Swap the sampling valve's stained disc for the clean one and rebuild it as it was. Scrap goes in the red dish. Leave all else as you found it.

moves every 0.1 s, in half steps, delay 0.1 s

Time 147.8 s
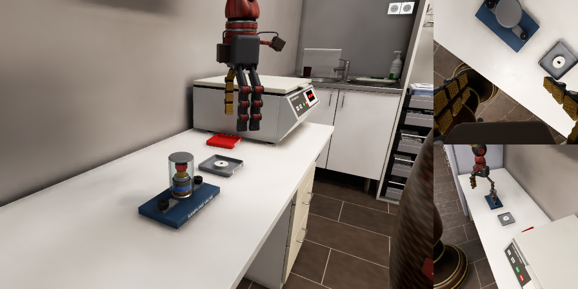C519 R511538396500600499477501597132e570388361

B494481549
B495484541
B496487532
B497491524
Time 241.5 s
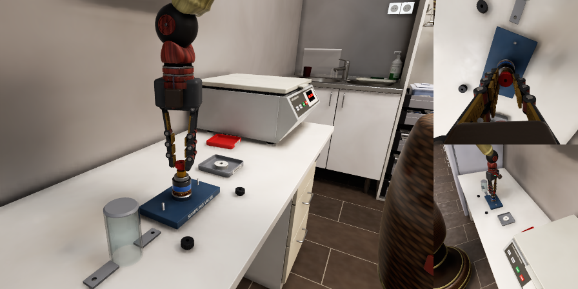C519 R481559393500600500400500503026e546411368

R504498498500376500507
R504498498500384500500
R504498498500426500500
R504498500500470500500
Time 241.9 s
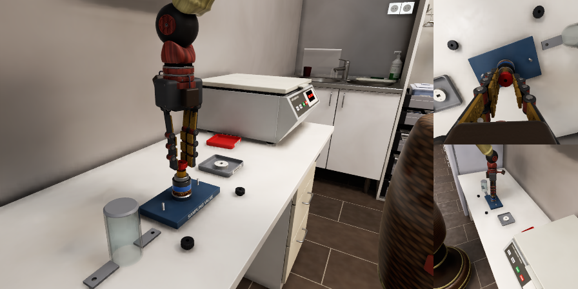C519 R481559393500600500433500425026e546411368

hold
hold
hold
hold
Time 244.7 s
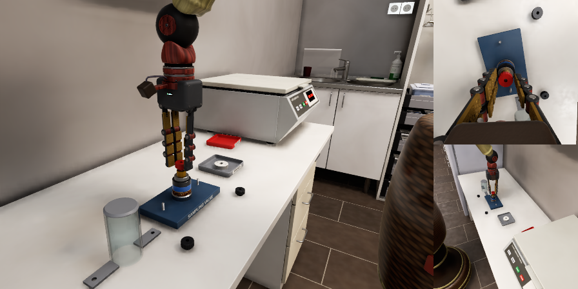C519 R481560393500600500569500427033e546411368

R502496500500624502500
R504496500500614500500
R504496500500574500500
hold
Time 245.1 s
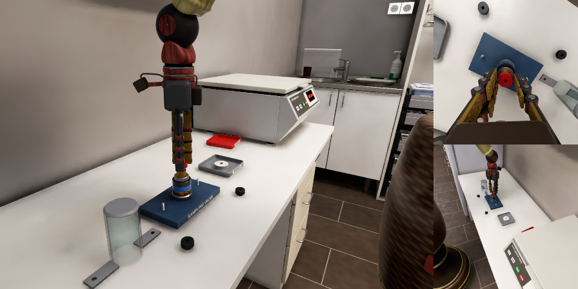C519 R481560393500600500493500400029e546411368

R502496498
hold
hold
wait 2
R502496498500452500500
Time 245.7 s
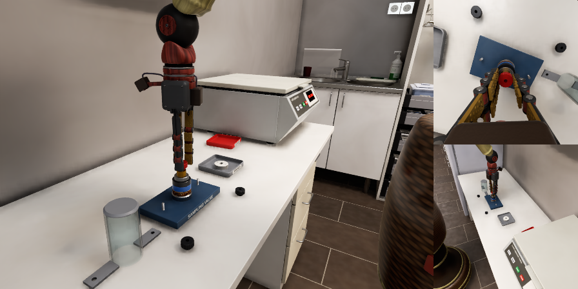C519 R481560393500600500487500401026e546411368

R502496500500402500500
R502496500500378500500
R502496500500376500500
R502496500500376500500
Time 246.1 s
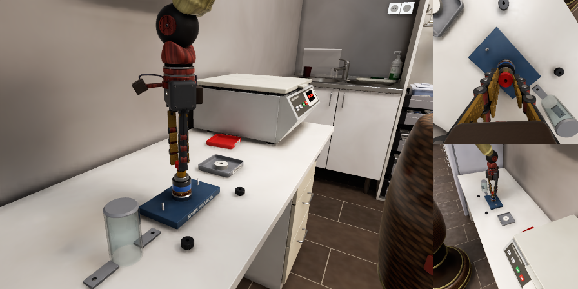C519 R481560393500600500542500409026e546411368

R502496500500376500500
R502496500500376500500
R502496498500376500500
R502496498500376500500
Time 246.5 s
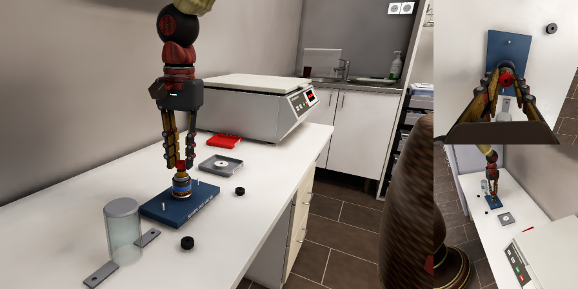C519 R481559393500600500597500476026e546411368

R502496498500376500500
R502496498500376500500
R502496498500376500500
R502496498500376500500
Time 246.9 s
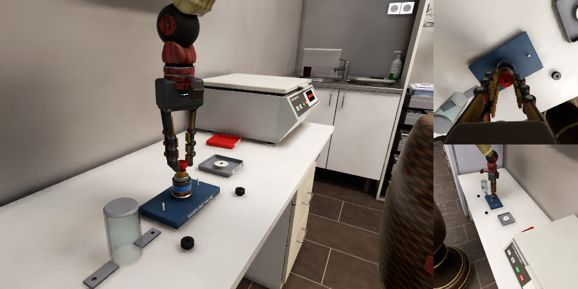C519 R481559393500600500580501561026e547411368

R502496498500376500500
R502496498502376500500
R504496498502376500500
R504496498500376500500
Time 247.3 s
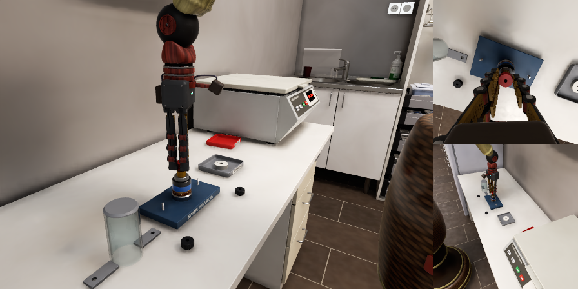C519 R481559393500600499503501600026e546411368

R504496500500376498500
R504496500502376500500
R504496500502376500500
R504496500500376500500
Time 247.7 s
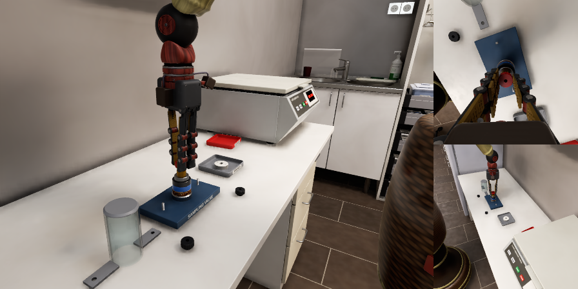C519 R481559393500600500424500565026e546411368

R504496500500376500500
R504496500502376500500
R502496500502376500510
R502496500500376498507
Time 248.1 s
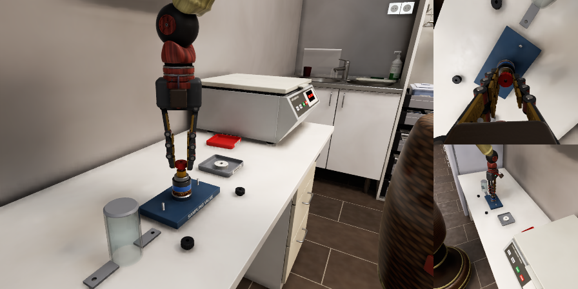C519 R481559393500600500402500481026e547411368

R502496500500384498500
R502496500502426500500
R504496498502470502500
hold
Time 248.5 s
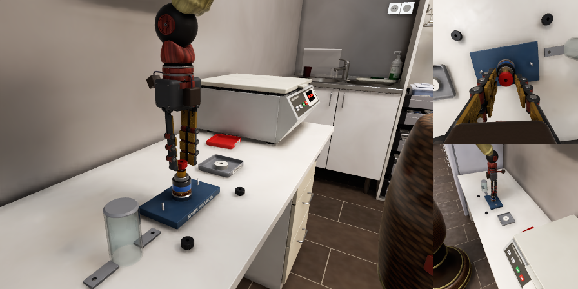C519 R481559393500600500442500419036e546411368

hold
R500496500500502500500
hold
R502496500
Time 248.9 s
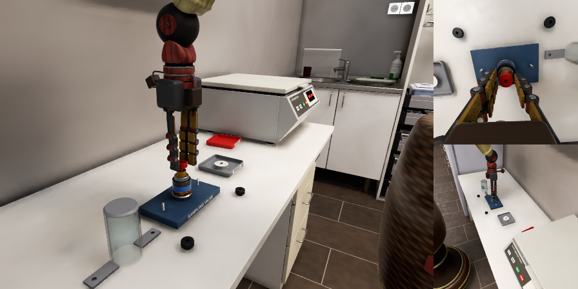C519 R481559393500600501444500417033e546411368

hold
hold
R504496500500550500500
R502496500500600500500
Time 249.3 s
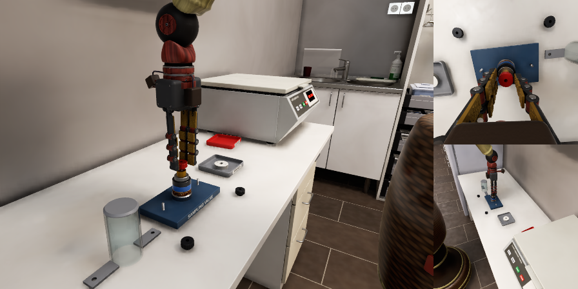C519 R481559393500600501441501419033e546411368

R502496498500622500500
R502498498500622502500
R504498498500624502500
R504496500500624502500
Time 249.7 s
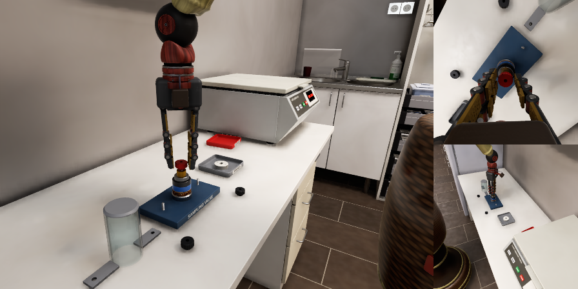C519 R481559393500600500400500492033e546411368

R502494500500624500500
R502496500500624500500
R502496500500624500500
R504496498500624502500
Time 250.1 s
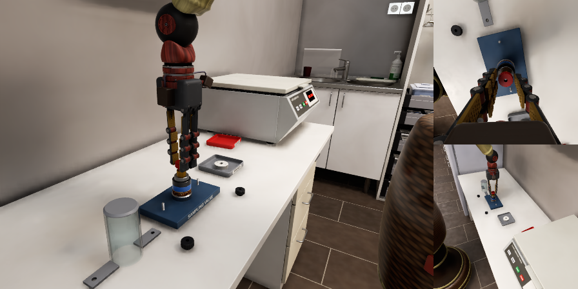C519 R481559393500600500432500573033e546411368

R504496498500624502500
R504496498500624500500
R502496500500622500500
R500496500500622500500
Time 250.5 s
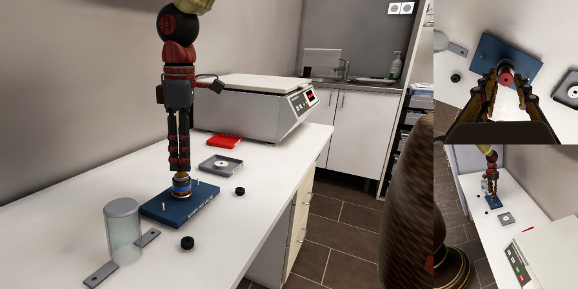C519 R481559393500600500515500599033e547411368

R502498500500624502500
R502496500500624502500
R504496498500624500500
R502496498500624500500
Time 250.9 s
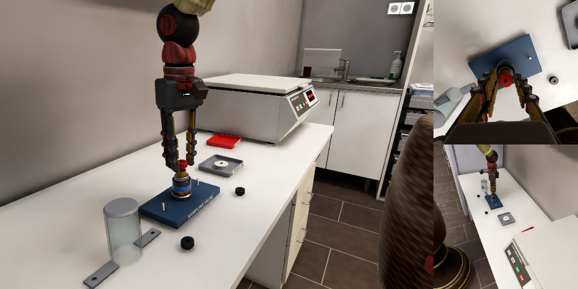C519 R481559393500600500586500551033e547411368

R502496498500624502500
R502496500500624502500
R504496500500624502500
R504496500500624500500
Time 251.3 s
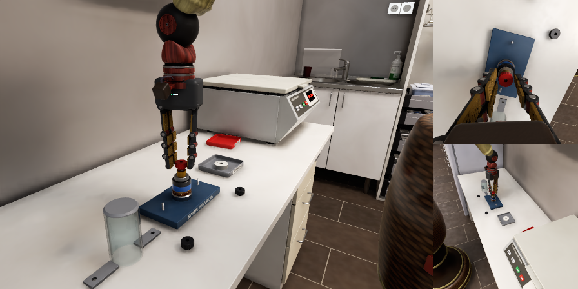C519 R481559393500600500593500464033e547411368

R502496498500624500500
R502496498500624502488
R502496500500622502500
R504496500500614500500
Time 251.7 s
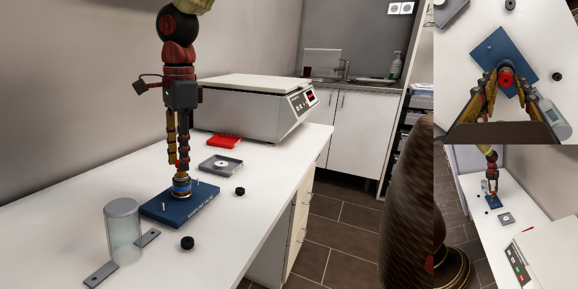C519 R481559393500600500531500405033e547411368

R502496500500574500500
R502498498500530500500
hold
hold
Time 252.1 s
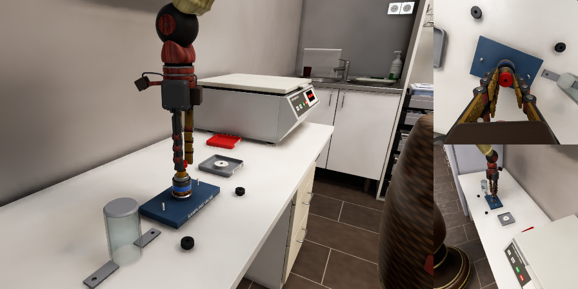C519 R481559393500600500487500401027e547411368

hold
hold
R504496500500450500500
R504496500500400500500
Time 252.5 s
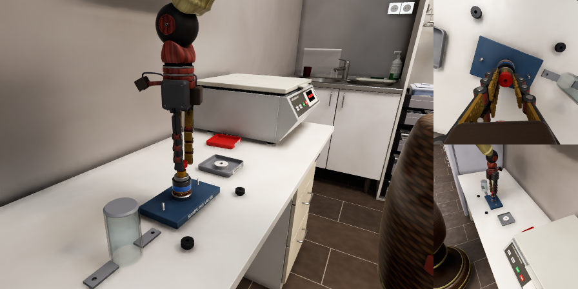C519 R481559393500600500490500401026e546411368

R504496500500378500500
R504496500500376500500
R502496500500376500500
R502496500500376500500
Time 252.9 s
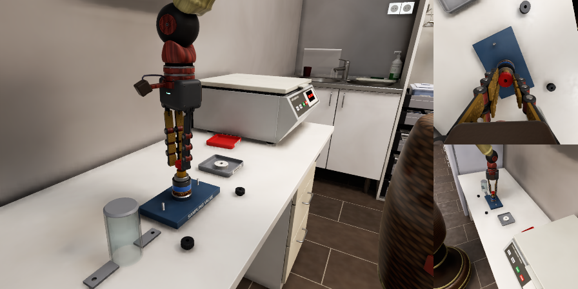C519 R481559393500600500570500428026e547411368

R502496500500376500500
R502496500500376500500
R502496500500376500500
R502496500500376500500
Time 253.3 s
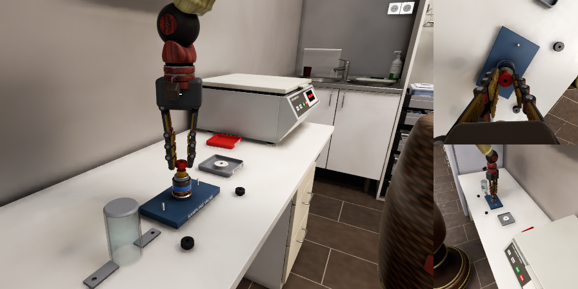C519 R481559393500600500600500509026e547411368

R502496500500376500500
R504496498502376500500
R504494498502376500500
R504492498500376498500
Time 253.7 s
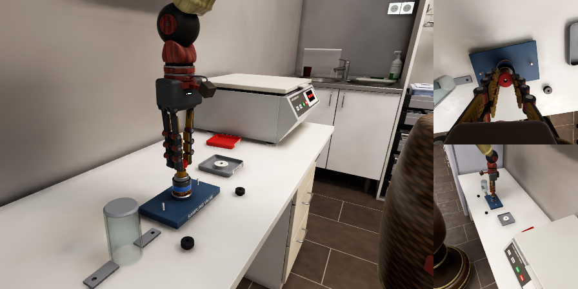C519 R481559393499600500555500584026e547411368

R504492498500376498500
R504492498500374498500
R504492500500376500500
R504492500500384500500
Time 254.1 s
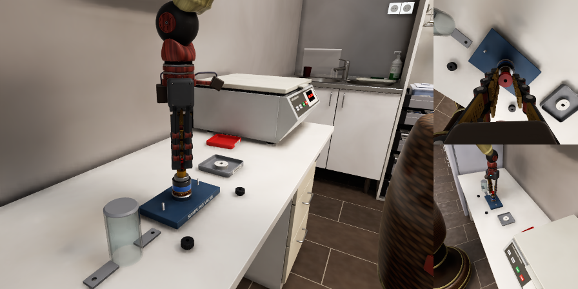C519 R481558393500600500468500595026e547410368

R504494500500426500500
hold
R504496498500496500500
hold
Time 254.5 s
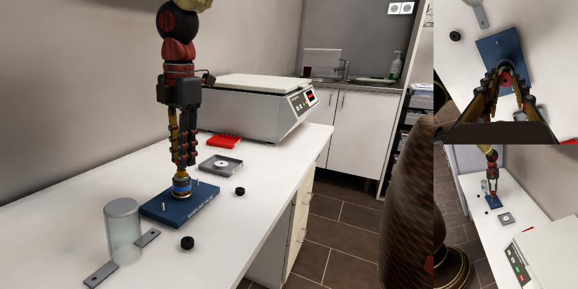C519 R481558393500600500431500572026e547410368

hold
R504486500
R508478496500506498500
R522480473500536500500
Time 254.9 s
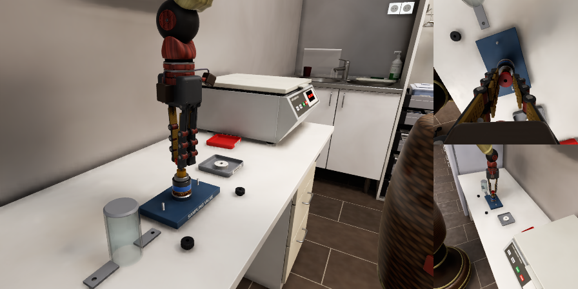C519 R481557393500600500431500573026e548410368

R539492447500568500500
R553520425500586500500
R559550414500588500500
R555580422500588500500
